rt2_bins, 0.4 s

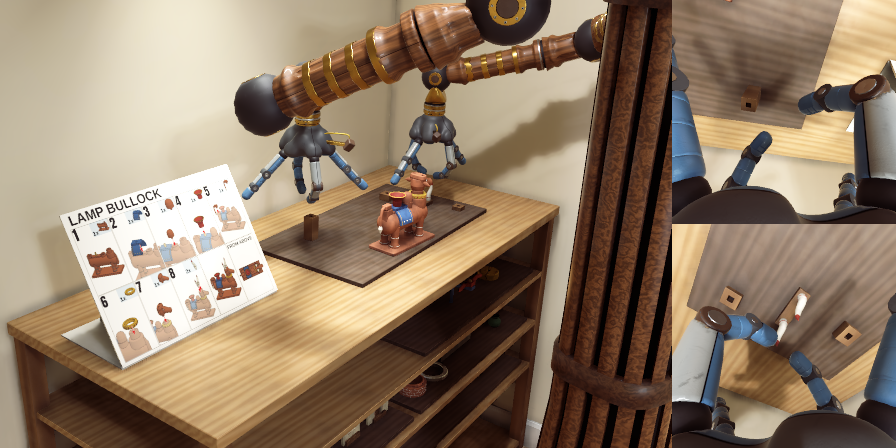R 724 -358 956, 0 1 -100, 100 2 0, 28, tips 0 -24 163, 146 0 157, 0 23 163, -146 0 157. L 700 118 1011, 0 0 -100, -92 40 0, 53, tips 0 36 166, 144 0 159, 0 -36 166, -146 0 158. Base. Camera -652 1270 1654, 68 -63 -37, -67 -74 2

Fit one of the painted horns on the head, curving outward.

0 129 126 111 128 128 128 219 128 128 128 128 128 128 128 128 128 128 128 128 128 128 128 128 128 128 185 128 128 128 128 128 128 128 128 128 128 128 128 128 128 128
